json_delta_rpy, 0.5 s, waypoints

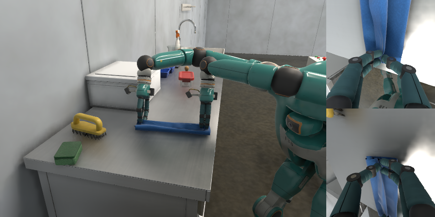R 604 -419 31, 27 31 -91, -60 -69 -42, 0, tips 0 -7 145, 12 7 146, -12 7 146. L 404 -252 29, 21 23 -95, -62 -72 -31, 0, tips 0 10 145, 12 -5 146, -12 -6 146. Camera 982 408 462, -47 -79 -39, -86 51 0

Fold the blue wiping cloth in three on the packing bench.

{"right": {"position": {"x": -1.1, "y": -1.8, "z": 0.0}, "rotation": {"roll": -2.8, "pitch": 2.2, "yaw": -0.1}, "grip": 0.20, "thumb": {"thumb_x": 0.0, "thumb_y": -13.8, "thumb_z": 0.0}, "index": {"index_x": 0.0, "index_y": 13.0, "index_z": 0.0}, "middle": {"middle_x": 0.0, "middle_y": 14.0, "middle_z": 0.0}}, "left": {"position": {"x": -1.0, "y": -1.8, "z": 2.0}, "rotation": {"roll": -2.9, "pitch": 2.5, "yaw": -0.2}, "grip": 0.20, "thumb": {"thumb_x": 0.0, "thumb_y": 12.0, "thumb_z": 0.0}, "index": {"index_x": 0.0, "index_y": -16.0, "index_z": 0.0}, "middle": {"middle_x": 0.0, "middle_y": -13.4, "middle_z": 0.4}}}
